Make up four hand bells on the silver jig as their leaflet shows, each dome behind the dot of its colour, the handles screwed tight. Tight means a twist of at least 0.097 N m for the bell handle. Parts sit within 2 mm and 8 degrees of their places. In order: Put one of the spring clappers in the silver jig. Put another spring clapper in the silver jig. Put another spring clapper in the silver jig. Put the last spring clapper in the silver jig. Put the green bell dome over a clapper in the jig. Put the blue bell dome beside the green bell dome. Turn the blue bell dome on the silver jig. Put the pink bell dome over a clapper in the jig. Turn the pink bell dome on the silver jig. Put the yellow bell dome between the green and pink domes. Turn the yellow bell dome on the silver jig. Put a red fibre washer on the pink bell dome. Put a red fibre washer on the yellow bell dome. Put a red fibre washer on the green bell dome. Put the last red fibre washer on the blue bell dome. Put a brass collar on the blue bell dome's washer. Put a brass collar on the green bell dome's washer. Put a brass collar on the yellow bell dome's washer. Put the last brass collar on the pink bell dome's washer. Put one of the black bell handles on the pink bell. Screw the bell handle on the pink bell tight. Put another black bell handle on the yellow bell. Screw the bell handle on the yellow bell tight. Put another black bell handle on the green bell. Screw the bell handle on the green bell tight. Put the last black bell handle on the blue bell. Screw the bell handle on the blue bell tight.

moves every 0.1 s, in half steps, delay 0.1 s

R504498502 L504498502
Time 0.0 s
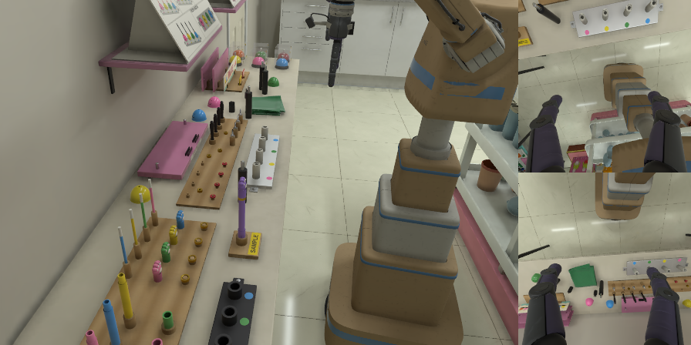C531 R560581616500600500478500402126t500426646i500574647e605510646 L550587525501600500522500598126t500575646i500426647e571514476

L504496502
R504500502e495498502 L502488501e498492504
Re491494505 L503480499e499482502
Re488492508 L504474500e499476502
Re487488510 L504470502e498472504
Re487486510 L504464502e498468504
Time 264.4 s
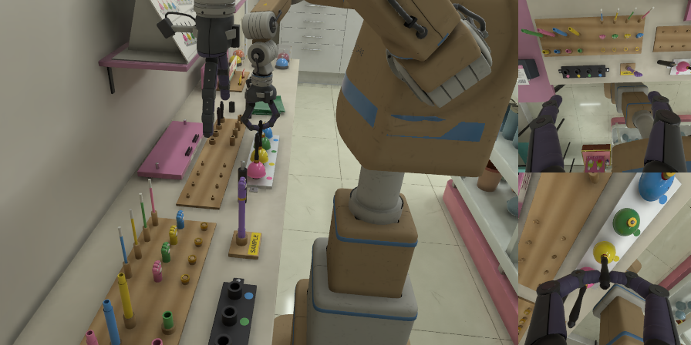C531 R503638539500600500594500535008t500487629i500512630e523540580 L483568411501600500509500600126t500575646i500426647e510495364

R503498499500610500500e497506497
R501496498500608500500
R501496498500610500500
R503498499500610500500
R503498499500610500500
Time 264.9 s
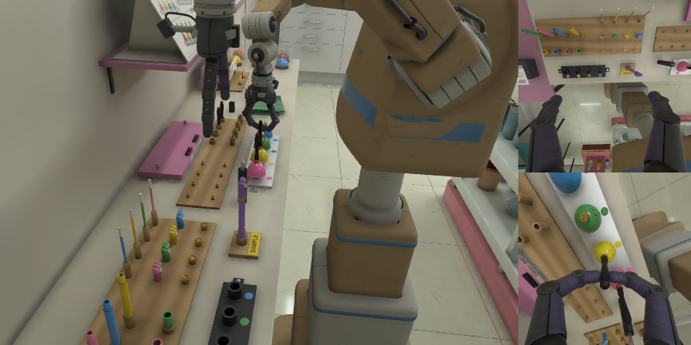C531 R503638539500600500577500437008t500487629i500512630e524542580 L484568411501600500509500600126t500575646i500426647e510495364

R503498499500610500500
R501498498500608500500e497504497
R501498498500610500500
R501496498500612500500
R503496499500610500500
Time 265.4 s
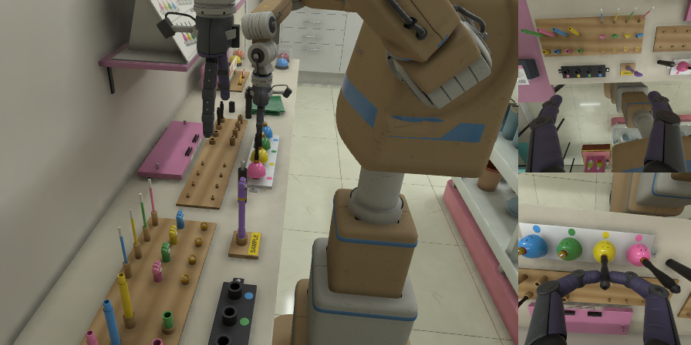C531 R503638539500600500484500401008t500487629i500512630e524545581 L484568411501600500509500600126t500575646i500426647e510495364

R503498499500610500500e498496499
R502498501500608500500e493486495
R501496498500610500500
R503496499500610500500
R502498501500602500500
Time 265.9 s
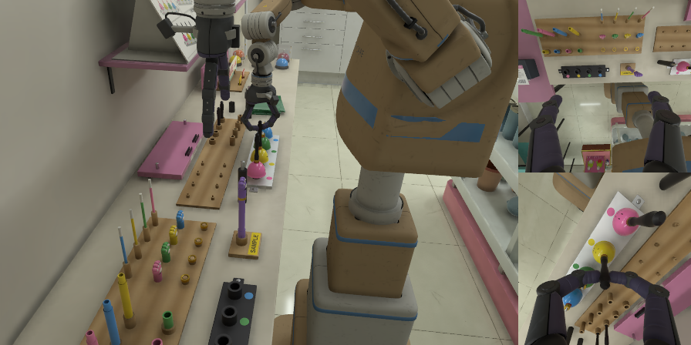C531 R503638539500600500411500455008t500487629i500512630e524545581 L484568411501600500509500600126t500575646i500426647e510495364

R502498501500562500500
R503496499500522500500
hold
hold
Rt500506497i500490495
R503494497499502502500t500502499i500496498
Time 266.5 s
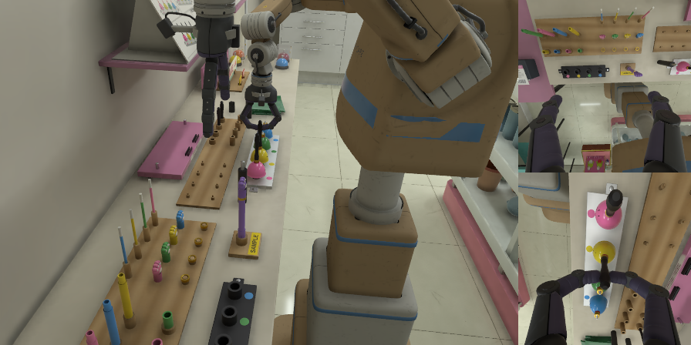C531 R503638539500600500400500503008t500487629i500512630e525546581 L484568411501600500509500600126t500575646i500426647e510495364

Rt500499500i500501500
R503496499500492500500t500497500i500503500
R503498499500452500500t500496500i500503500e492490492
R503498499500412500500
R503496499500396500500i500502500
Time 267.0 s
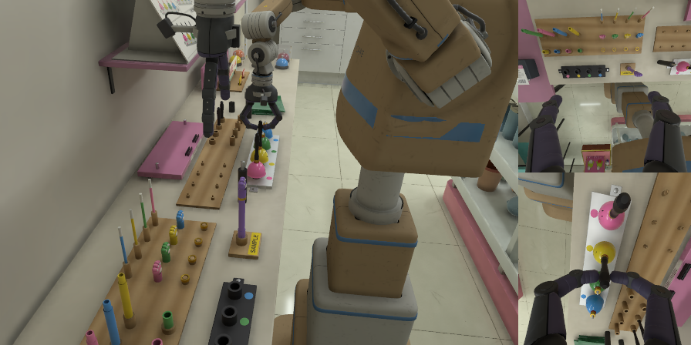C531 R503638539500600500401500488015t500484630i500515630e525545581 L484568411501600500509500600126t500575646i500426647e510495364

R503496499500392500500
R503498499500390500500
R503498499500390500500i500501500e495492496
R503498499502390501500
R501496498502390501500
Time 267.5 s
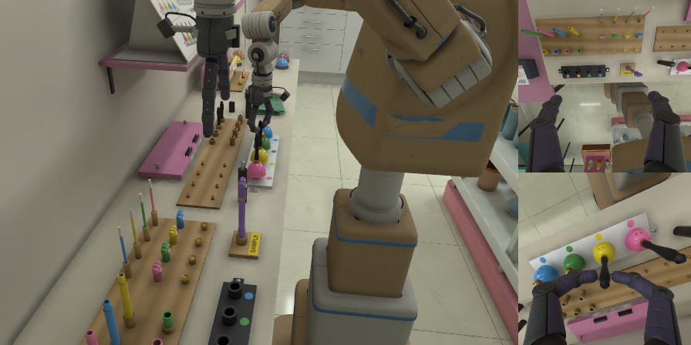C531 R503638539500600499459499409018t500482630i500517631e524544581 L484568411501600500509500600126t500575646i500426647e510495364

R501496498500390500500e495490496
R503498499500392500500
R503498499500390500500
R502496501500390500500e492488492
R502496501500390500500
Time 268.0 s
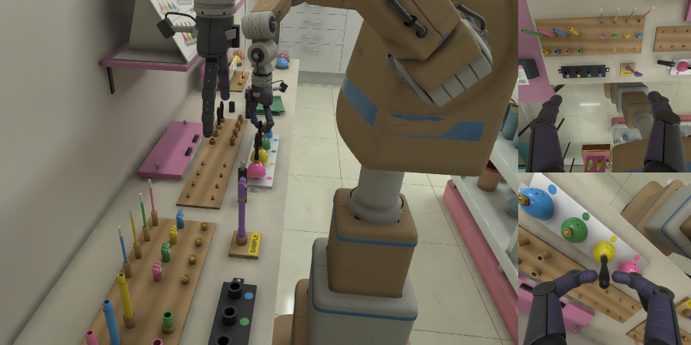C531 R503638538500600500558499419019t500482630i500517631e523541580 L484568411501600500509500600126t500575646i500426647e510494364

R503498497500392500500
R503498497500388500500
R503496499500388500500e492484492
R503496499500390500500
R501498498499392502500
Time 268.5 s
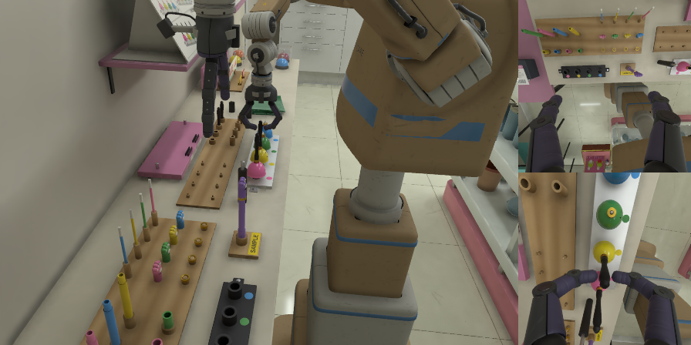C531 R503638539501600500600499500019t500482630i500517631e522538578 L484568411501600500509500600126t500575646i500426647e510495364

R501498498499392502500
R502496501500390500500
R503496499500390500500e497502497
R503498499500390500500
R502498501500390500500
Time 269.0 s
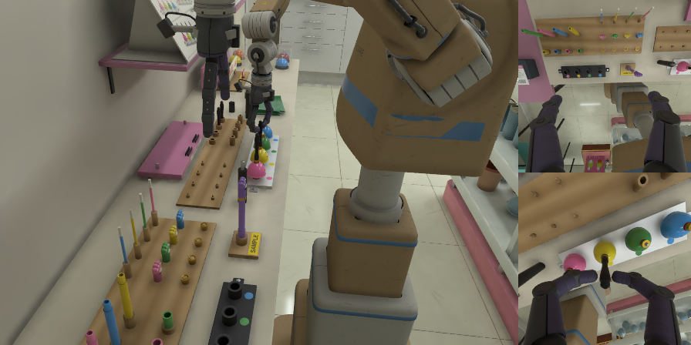C531 R503638539501600500550500586019t500482630i500517631e521537578 L484568411501600500509500600126t500575646i500426647e510494364

R503498499500390500500
R503496499499392502500e502506501
R503496499499398502500t500505500i500495500
R502498501500434500500
Ri500495500
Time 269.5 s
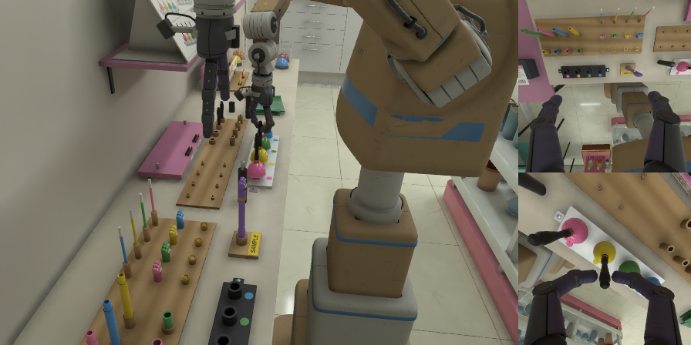C531 R503638539500600500451500587019t500482630i500517631e522537578 L483568411501600500509500600126t500575646i500426647e510495364

R503500499t500499500i500499500
R503500499500508500500t500501498i500495497
R503500499500546500500t500505497i500490494
R503498499500588500500t500508495i500487492
R503498499500606500500i500489494
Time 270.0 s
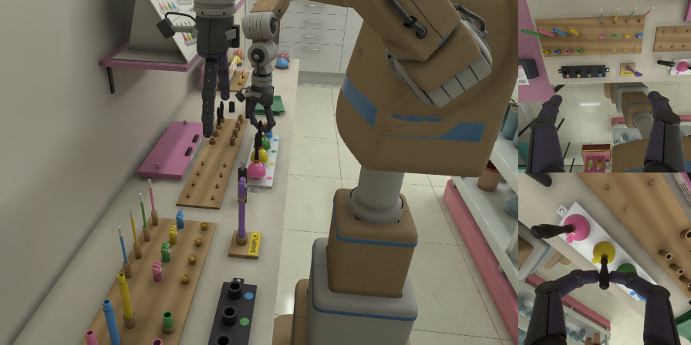C531 R503638539500600500448500585010t500486629i500512630e522537578 L483568411501600500509500600126t500575646i500426647e510495364

R504498500500610500500t500508496i500488494
R503496499500612500500
R503496499500610500500
R503498499502610501500e498504499
R503498499502608501500
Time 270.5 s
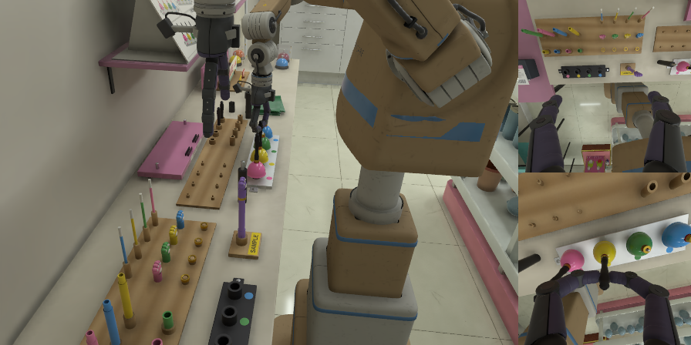C531 R503638539500600500548500588009t500487629i500512630e523541580 L484568411501600500509500600126t500575646i500426647e510495364

R501496498500608500500
R501496498500610500500
R503498499500608500500
R503498499500610500500e500504500
R503496499500612500500
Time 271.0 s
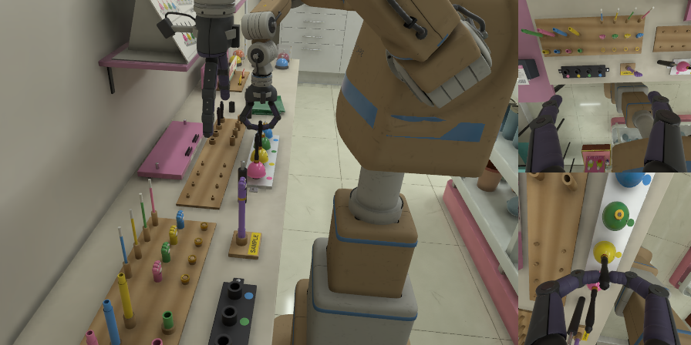C531 R503639539501600500600499504009t500487629i500512630e524543580 L483568411501600500509500600126t500575646i500426647e510495364

R501496498500610500500
R501498498500608500500
R501498498500608500500
R503496499500608500500
R503496499500610500500e500502500
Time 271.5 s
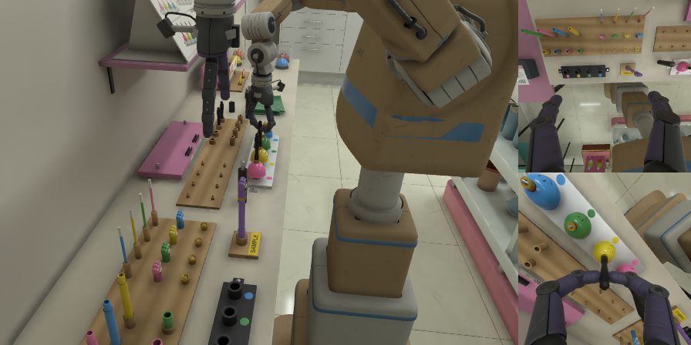C531 R503639539500600499553499415009t500487629i500512630e525546581 L484568411501600500509500600126t500575646i500426647e510495364

R503498499500612500500e493486495
R501496498500608500500
R501496498500610500500
R503498499500610500500
R503498499500608500500e500504500
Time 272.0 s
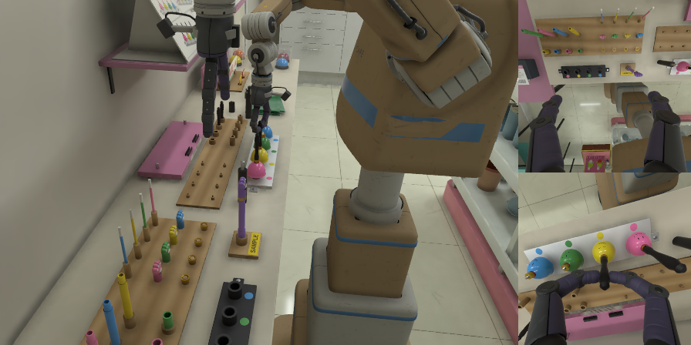C531 R503638538500600500453499412009t500487629i500512630e525546581 L483568411501600500509500600126t500575646i500426647e510495364

R502498501500612500500e495492496
R502496501500608500500
R503496499500600500500e498498499
R503496499500562500500
R503496499500520500500
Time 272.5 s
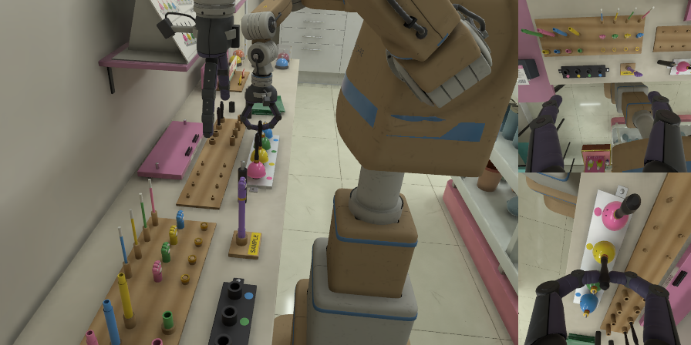C531 R503639539500600500401500485009t500487629i500512630e524545581 L483568411501600500509500600126t500575646i500426647e510495364

R501496498500504500500
hold
hold
R503496497t500506497i500490495
R505496498t500502499i500496498
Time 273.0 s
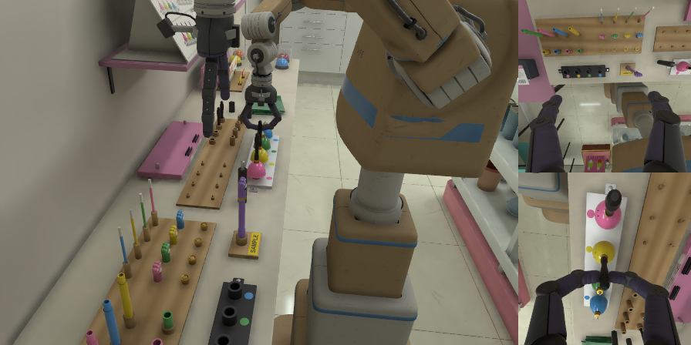C531 R503638539500600500400500504009t500487629i500512630e524545581 L484568411501600500509500600126t500575646i500426647e511495364

Rt500499500i500501500
R503496499500492500500t500497500i500503500
R503496499500454500500t500496500i500503500
R503498499500416500500
R503498499500398500500t500499500i500502500
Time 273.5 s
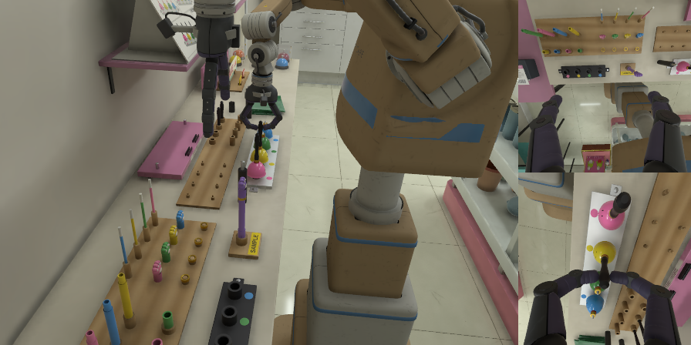C531 R503638539500600500401500488015t500484629i500515630e524545581 L484568411501600500509500600126t500575646i500426647e511495364

R501496498500394500500i500502500e495490496
R503496499500394500500
R503498499500394500500
R503498499500394500500e493488495
R503498499500396500500t500499500
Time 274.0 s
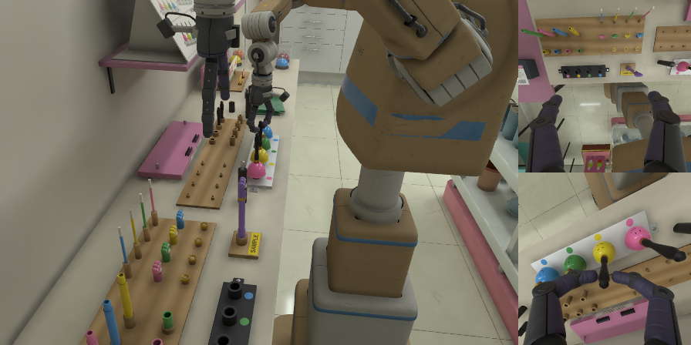C531 R503638538500600500456500410018t500483629i500517630e524543581 L483568411501600500509500600126t500575646i500426647e510494364

R503496499500394500500
R503496499500396500500t500499501
R503498499500394500500e494490493 Le495502502
R501498498500394500500
R501498498499394502500
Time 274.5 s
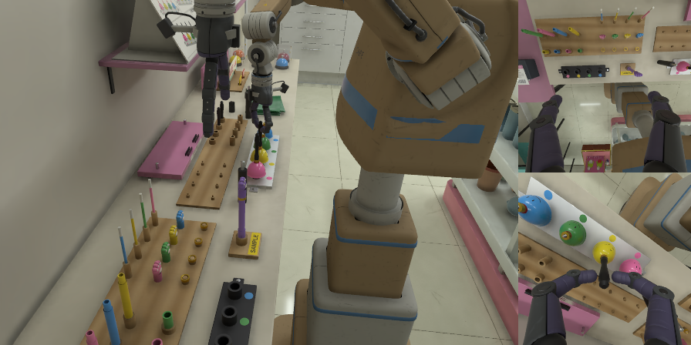C531 R503638539501600500551499414019t500482630i500517630e523541580 L484568411501600500509500600126t500575646i500426647e511495364

R503498499499396502500
R503496499500396500500e492486492
R503496499502394501500
R502496501502394501500
R503498499500394500500
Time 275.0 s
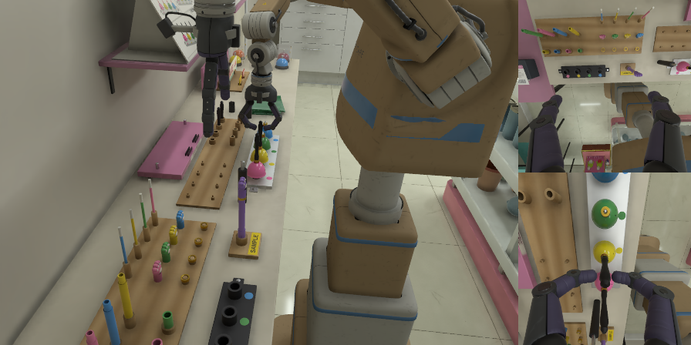C531 R503638538501600500600499497019t500481630i500517630e522538578 L484568411501600500509500600126t500575646i500426647e510495364

R503498499500394500500
R503496499500396500500
R503496499500398500500
R503498499500396500500
R501498498500396500500
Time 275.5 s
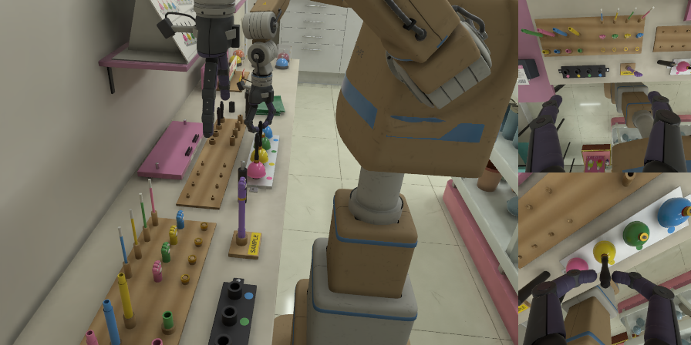C531 R503638538501600501555499583019t500481630i500517630e521536577 L484568411501600500509500600126t500575646i500426647e510495364

R500496500500394500500e505510509
R502496501500394500500
R503498499500396500500
R503498499500394500500
R503498499500402500500t500505500i500495500
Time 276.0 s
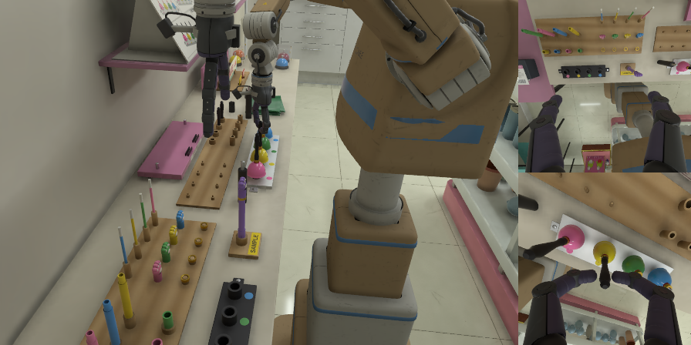C531 R503638539500600501460499592019t500481630i500517630e521537578 L484568411501600500509500600126t500575646i500426647e511495364

R503498499500440500500
R500498500t500505500i500495500
Rt500501500i500500501
Rt500504496i500492495
R503500499500500500500t500509493i500483489
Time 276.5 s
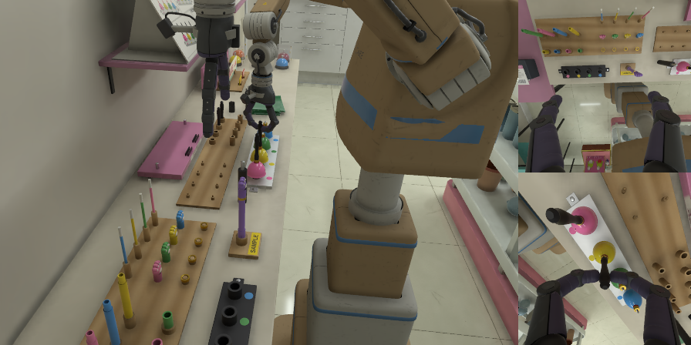C531 R503638539500600501423500563011t500486631i500514631e521536577 L484568411501600500509500600126t500575646i500426647e511495364

R503500499500508500500t500514490i500477483
R503498499499546502500t500513492i500479486
R503496499499586502500t500514492i500478486e503506503
R503496499500606500500
R503498499500610500500
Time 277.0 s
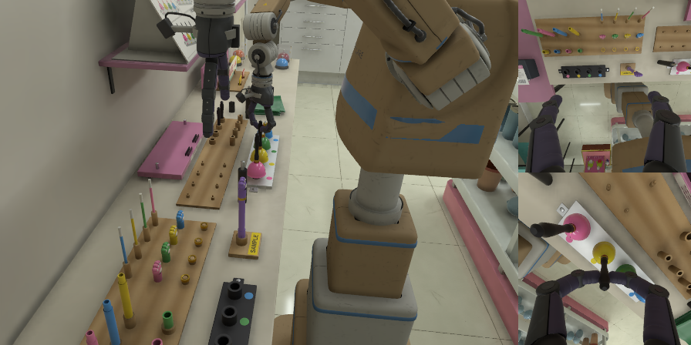C531 R503639539499600500448499585008t500487629i500512629e522537578 L484568411501600500509500600126t500575646i500426647e511495364

R503498499500608500500
R503498497500608500500e499504502
R503496497500608500500
R503496499500606500500
R503498499500606500500
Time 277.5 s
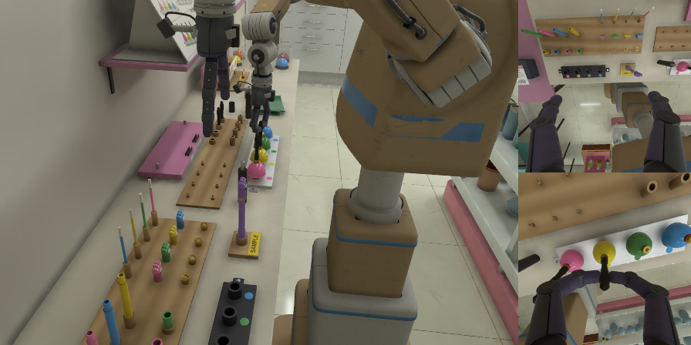C531 R503639539500600501538499592008t500488629i500512630e522540579 L483568411501600500509500600126t500575646i500426647e510495364

R503498499500608500500
R502498496499610502500e500504500
R502496496500606500500
R501496498500606500500
R503498499500610500500
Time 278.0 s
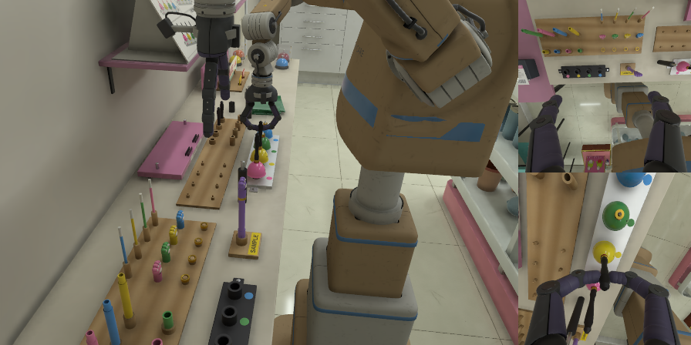C531 R503639538501600500600499506008t500488629i500512630e523542580 L484568411501600500509500600126t500575646i500426647e510495364

R503498499500610500500
R503498499502610501500
R501498498502606501500
R501496498500606500500e500504500
R502496501500606500500
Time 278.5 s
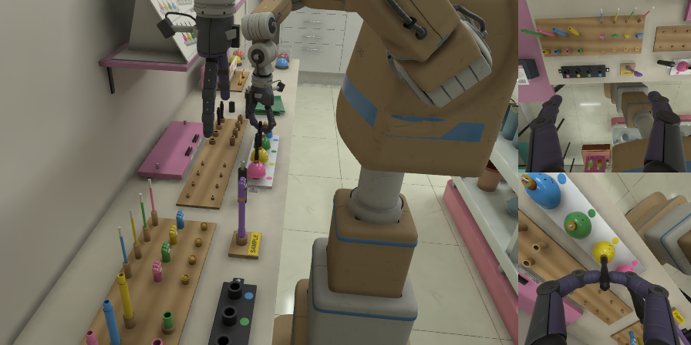C531 R503639538500600500555500417008t500488629i500512630e524545581 L484568411501600500509500600126t500575646i500426647e510495364

R503498499500608500500
R503498499500610500500e500502500
R502496501500608500500e495490496
R500496500500608500500
R501498498500610500500e498500499
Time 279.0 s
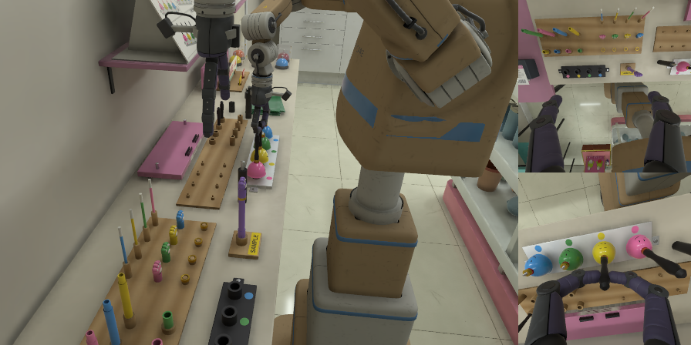C531 R503639538500600500458500409008t500488629i500512630e524545581 L484568411501600500509500600126t500575646i500426647e510495364

R503498499500608500500
R503496499500608500500
R503496499500608500500
R502496501500602500500
R502496501502562501500
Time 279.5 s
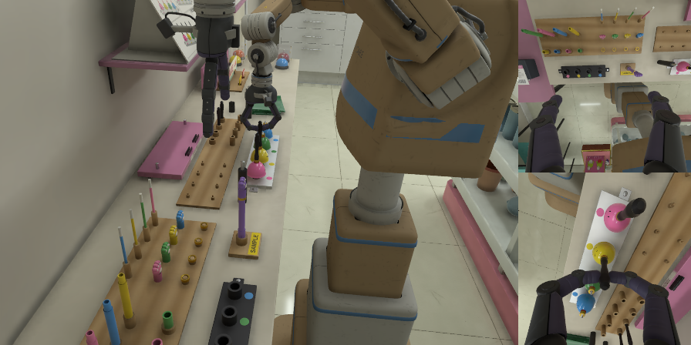C531 R503639538500600500401500490008t500488629i500512630e525547581 L483568411501600500509500600126t500575646i500426647e510495364

R503498499502522501500t500513492i500477484
R503498499500504500500
hold
hold
hold
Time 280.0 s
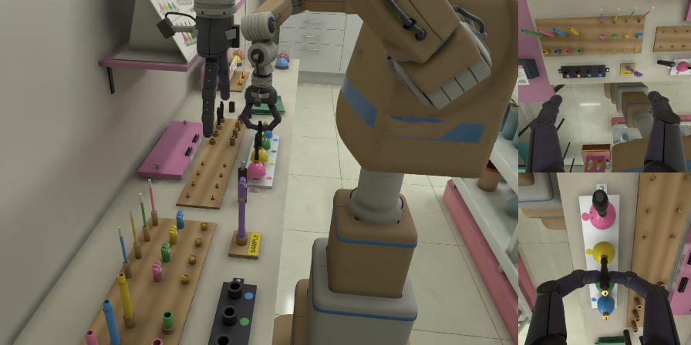C531 R503639539500600500402500517008t500488629i500512630e525548581 L484568411501600500509500600126t500575646i500426647e510495364

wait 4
Rt500507496i500487493
Rt500500499i500499500
Rt500498500i500502500
Rt500496500i500504500
Rt500493501i500507500
Rt500493500i500507500
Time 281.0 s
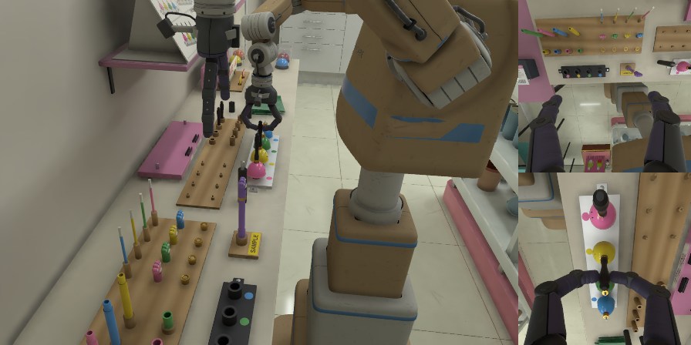C531 R503639539500600500402500518013t500485629i500514630e525548581 L484568411501600500509500600126t500575646i500426647e510495364

Rt500497500i500504500
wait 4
R503496499
hold
hold
R502488501e496484498
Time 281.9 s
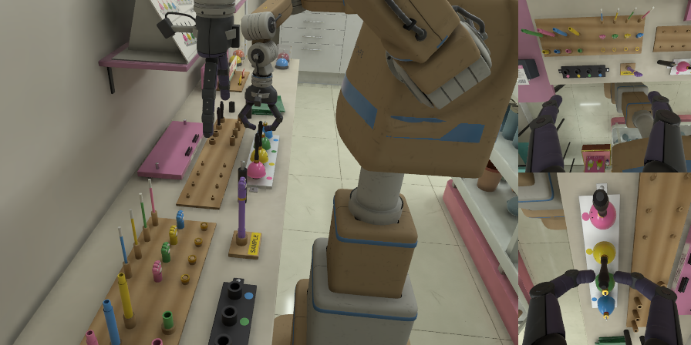C531 R503639539500600500402500518024t500479629i500520630e525548581 L484568411501600500509500600126t500575646i500426647e510495364

R502474501e495468498
R503462499500496500500e495460498
R503456497500488500500e496454498
R502460510502468501500i500501500e504460506
R502474531503442503500e521476518
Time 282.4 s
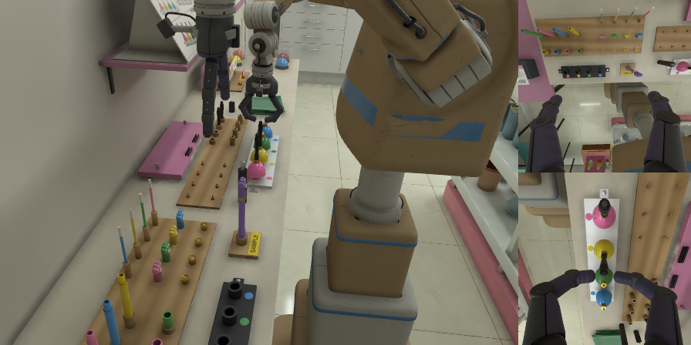C531 R503631539499600500401499510024t500480629i500520630e525540582 L483568411501600500509500600126t500575646i500426647e510495364

R503486552505422504500e534486528
R502494564507418505500
R502498571507416505500
R502498571507412503500
R502496571509410504500
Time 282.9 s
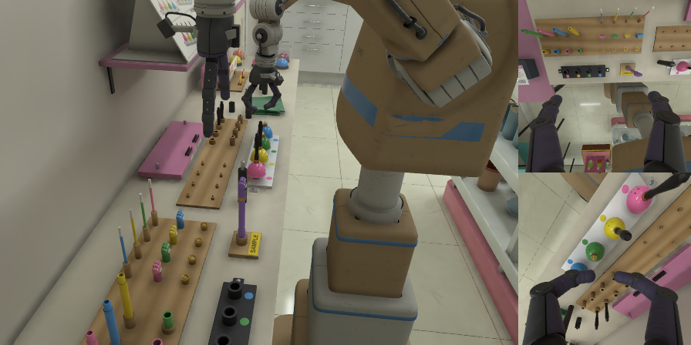C531 R502629555494600502420496440025t500479629i500521630e536536590 L484568411501600500509500600126t500575646i500426647e510495364

R502498569511410505500
R502498569514408504500e549498524
R502496569514408502500e544496519
R502496569514410502500e540502513
R502498569516410503500e542504514
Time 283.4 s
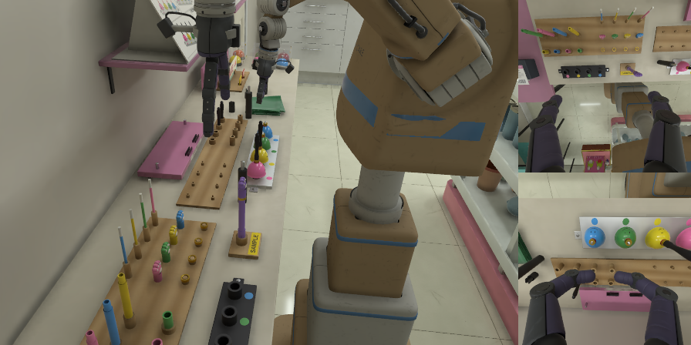C531 R502628575488599504494503400025t500479629i500521630e551536598 L484568411501600500509500600126t500575646i500426647e510495364

R502496569516410503500
R501496566517412501500
R497500562520410500500
R488502556521410503500
R473508541521412503500
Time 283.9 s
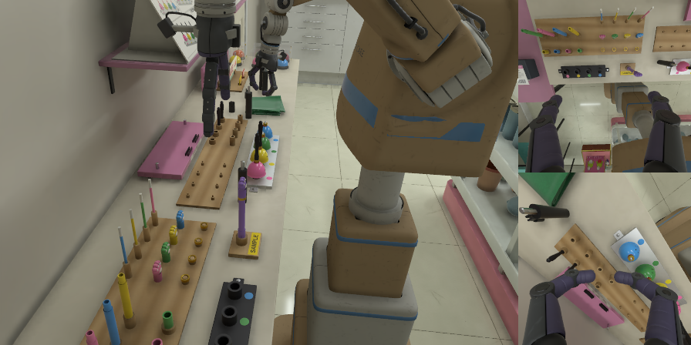C531 R502629593483598506565516426025t500479629i500521630e561538601 L484568411501600500509500600126t500575646i500426647e510495364

R458516525524412500500
R447520512524412500500
R438522506524412500500
R437522503524412500500e443514481 Le499500502
R438524501527412499500
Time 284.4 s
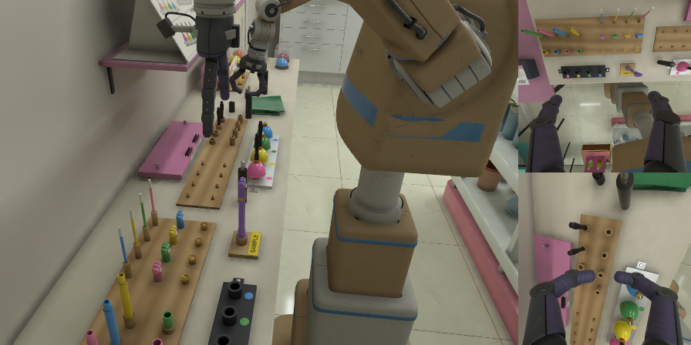C531 R487635601476597509597522512025t500480629i500521630e553539598 L483568411501600500509500600126t500575646i500426647e510495364

R437524503529412499500
R434524501529412499500
R436524500527416499500e446526468
R444522499527422499500e455530469
R459518499522440499500e460522472
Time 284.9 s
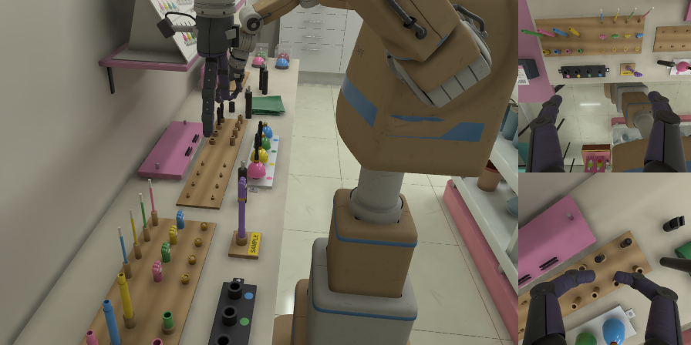C531 R471642602471595511562510578025t500480629i500521630e538544591 L483568411501600500509500600126t500575646i500426647e510495364

R479514497513468499500e474516480
R492510494504488502500
hold
hold
R503496499502500501500
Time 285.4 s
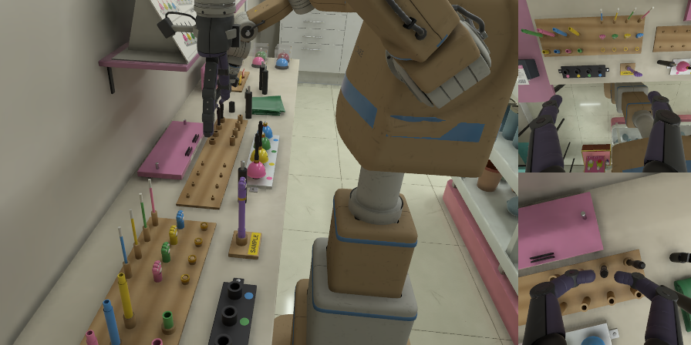C531 R465646603468594512536501593025t500480629i500521630e532547587 L484568411501600500509500600126t500575646i500426647e510495364

hold
R502496496
R502500496
R503510497500498500500
R503522497
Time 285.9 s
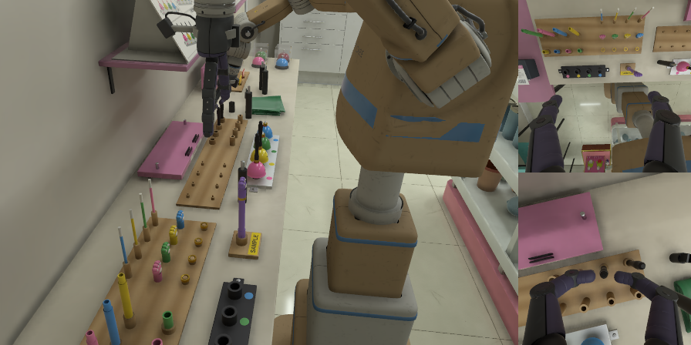C531 R465647603468594512536500593025t500480629i500521630e532548587 L484568411501600500509500600126t500575646i500426647e510495364

R502528496
R502526496
R503516497
R503506497t500505500i500495500
R503502497
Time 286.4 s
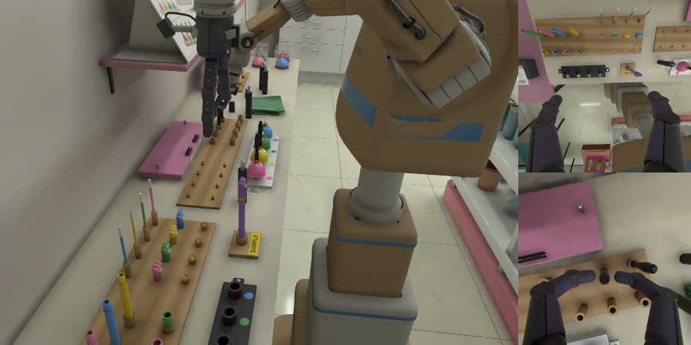C531 R465654603468594512535500594025t500480629i500521630e530552585 L483568411501600500509500600126t500575646i500426647e510495364

hold
Rt500502500i500495500
Rt500502500i500495500
Rt500503500
Rt500499500i500499500
